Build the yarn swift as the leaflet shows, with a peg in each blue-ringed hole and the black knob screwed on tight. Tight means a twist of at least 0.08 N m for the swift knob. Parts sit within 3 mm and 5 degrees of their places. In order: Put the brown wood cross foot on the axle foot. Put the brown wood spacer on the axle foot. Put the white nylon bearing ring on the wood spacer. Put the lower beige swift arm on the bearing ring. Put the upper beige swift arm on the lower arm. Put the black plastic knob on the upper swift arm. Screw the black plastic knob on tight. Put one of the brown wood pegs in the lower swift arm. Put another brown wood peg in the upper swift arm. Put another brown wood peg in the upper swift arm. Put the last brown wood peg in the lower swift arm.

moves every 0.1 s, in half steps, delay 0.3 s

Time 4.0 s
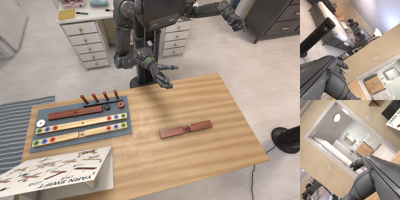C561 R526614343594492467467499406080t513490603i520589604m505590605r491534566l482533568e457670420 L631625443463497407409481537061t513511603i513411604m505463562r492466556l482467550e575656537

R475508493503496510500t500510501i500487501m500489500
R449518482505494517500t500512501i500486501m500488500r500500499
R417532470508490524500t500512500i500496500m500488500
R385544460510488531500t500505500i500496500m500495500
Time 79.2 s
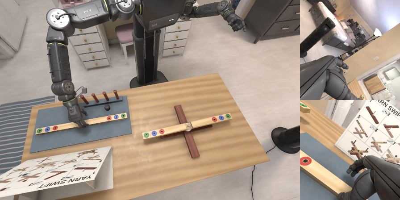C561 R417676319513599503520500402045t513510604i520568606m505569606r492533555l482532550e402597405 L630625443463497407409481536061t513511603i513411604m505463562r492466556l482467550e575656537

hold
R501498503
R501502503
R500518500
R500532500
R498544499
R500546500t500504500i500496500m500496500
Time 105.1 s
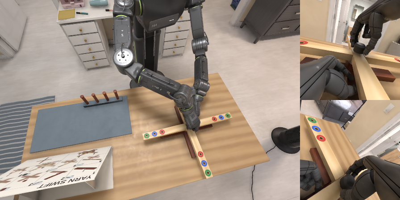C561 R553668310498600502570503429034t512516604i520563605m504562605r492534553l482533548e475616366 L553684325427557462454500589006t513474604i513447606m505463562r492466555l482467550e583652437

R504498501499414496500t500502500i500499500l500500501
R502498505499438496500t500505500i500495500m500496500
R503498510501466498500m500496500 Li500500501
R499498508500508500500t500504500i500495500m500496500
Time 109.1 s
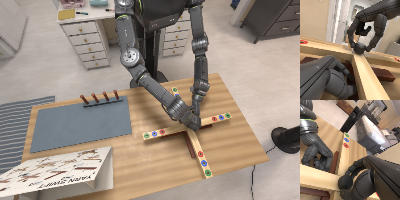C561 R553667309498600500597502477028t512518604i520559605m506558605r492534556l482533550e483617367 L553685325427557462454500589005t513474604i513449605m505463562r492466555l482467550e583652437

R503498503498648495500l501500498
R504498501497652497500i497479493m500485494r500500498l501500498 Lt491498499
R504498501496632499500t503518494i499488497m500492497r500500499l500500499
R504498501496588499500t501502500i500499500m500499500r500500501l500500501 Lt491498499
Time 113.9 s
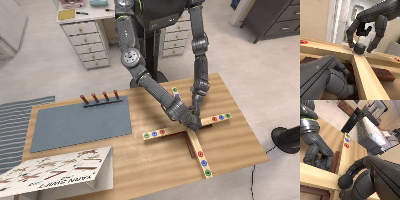C561 R553668309499600500600501491035t512515605i520563606m505564605r492533554l482533549e484617367 L553684325427557463454500589005t513473605i513448605m505463562r492466555l482467550e583652437

R497500503499570502500t501515497i499493498m500494498r500500499l500500499
R498502506500594500500t503528490i498486495m499489495r500500497l500500498
R499502508501614498500t504534486i498482494m499486494
R502500507499630496500t503530488i498483494m499487494l501500498e455498496
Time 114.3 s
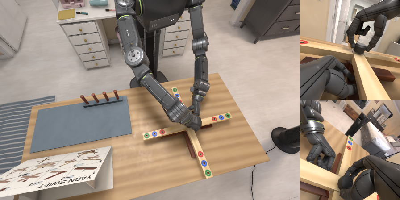C561 R553667309499600500600501490027t512517605i520558606m505557605r492534555l482533550e488616368 L553684325427557463454500589005t513473605i513448605m505463562r492466555l482467550e583652437

R502500507498640495500i498482494m500486494r500500498l501501498
R503500503497646497500t503526490i497484495m500487495r500500498 Lt493499499
R504500501497650497500t503523492i497486496m500489496r500500498l500500498
R502498501496636499500t503514496i498492498m500493498r500500499l500500499e585500512
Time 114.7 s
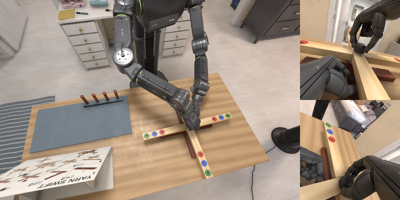C561 R553668310498600501576502435023t512522604i521557605m505557604r492534552l482533548e475615366 L553684325427557463454500589005t513473605i513448605m505463562r492466555l482467550e583652437

R502498501496592499500t501503500i501498500m500499500r500500501l500500501
R501498503497532501500t501500500i501501500m500501500
R501500503497458501500t500499500i501501500m500501500 Lt493499499
R499500502500404500500t501499500i500502500m500502500
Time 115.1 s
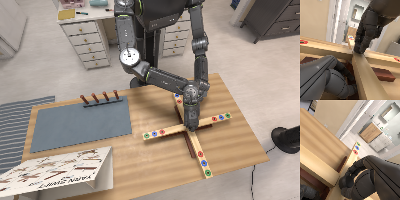C561 R553668310500600502518501402023t511521604i520557605m505557605r492534550l482534546e481616367 L553685325427557463454500589005t513473604i513448605m505463562r492466555l482467550e583652437

R499500502500370500500t501498500i500503500m500502500
R497498501500356500500t500495500i499505500m500506500r500500501l500499501
R498498499499352497500t501496500m500506500r500500502l500500501
R499496497499358496500m500505500l500500501 Li499500500
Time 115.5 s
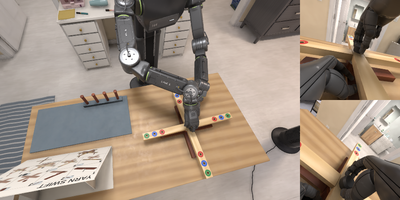C561 R553668310499600501529501404028t512518604i521559606m505560605r492534552l482534547e480616367 L553685325427557462454500589005t513473604i513448605m505463562r492466555l482467550e583652437

R501494496498376493500m500501500r500500502l500500501
R503496499498394493500m500498500l500500501
R504498499499408496500m500497500r500500502l500500501 Lt493499500
R503498503499428496500t500505500i500494500m500495500l500500501
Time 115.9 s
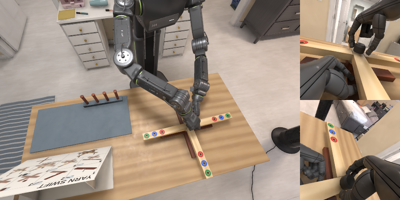C561 R553668310497600501583503445037t512515604i520564606m505566605r492534553l482533548e475617366 L553685325427557462454500589005t513473604i513448605m505463562r492466555l482467550e583652437

R504498508m500495500
R502498507498496499500i500494500m500495500
R499498504499538502500t500501500i500496500m500495500e433514491
R497500503499568502500i500498500m501500500 Lt493499499
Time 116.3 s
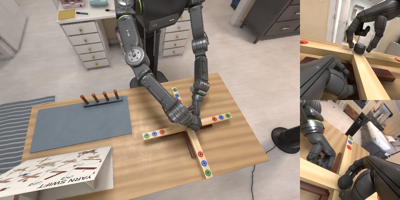C561 R553668309500600500600500499032t513517604i520561606m505562605r492534556l482533550e488616368 L553684325427557462454500589005t513473605i513449605m505463562r492466555l482467550e583652437

R496502505500590500500t501513497i499493498m500496498r500500499l500500499
R497502508501610498500t503526492i498486496m499490496r500500497l500500498
R500500506499628496500t504534486i497481493m499484494l501500498
R502500505498640495500l501500498
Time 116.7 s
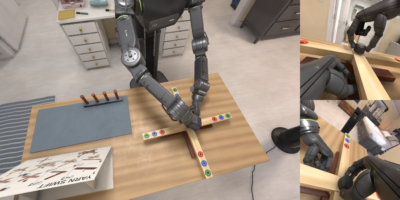C561 R553667309498600500598502480027t512518605i521558606m506559605r492534556l482533550e484616367 L553684325427557462454500589004t513473605i513449605m505463562r492466555l482467550e583652437

R503500503497646497500t504531487i496480493m500483494r500500498l501500498
R504498501497650497500t504528489i496481494m500484494r500500498
R502498501496638499500t502519494i498488497m500490497
R502498501496598501500t501505499i500497499m500498499r500500501l500500501
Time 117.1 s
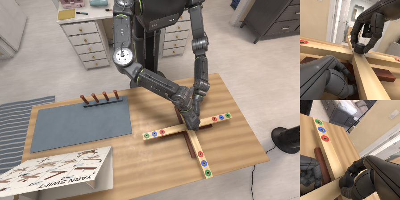C561 R553668310498600502563502423022t512522604i521557605m505558605r492534553l483533547e474615366 L553684325427557462454500589005t513473605i513449605m505463562r492466555l482467550e583652437

R501500503496552501500t500500499i501501500m500501500
Rt500499500i500502500m500501500
Rt501499500i500502500m500502500
Rt501498500i500502500m500502500 Li499499500
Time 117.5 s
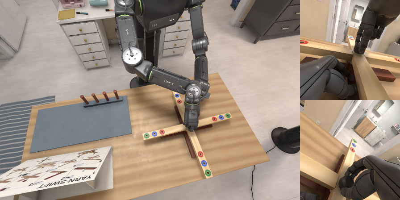C561 R553668310500600501506501400024t512521604i521557606m505558605r492534551l483533546e483616367 L553685325427557462454500589005t513473605i513449605m505463562r492466555l482467550e583652437

Rt501495500i500505500m500505500r500500501l500500501
Rt500496500r500500502 Lt494499499
Rt500497500i499502499m500502500l500500501
Rl500500501
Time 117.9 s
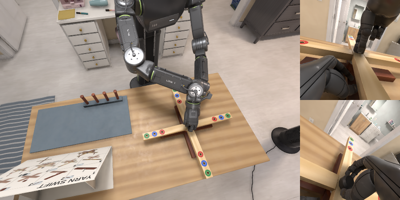C561 R553668310500600500497500400030t512519604i521561606m505561605r492534553l482533547e485616368 L553685325427557462454500589005t513473605i513449605m505463562r492466555l482467550e583652437

Ri499500500m500499500r499500501l500500501
R500500500l500500501
hold
hold
R500500500
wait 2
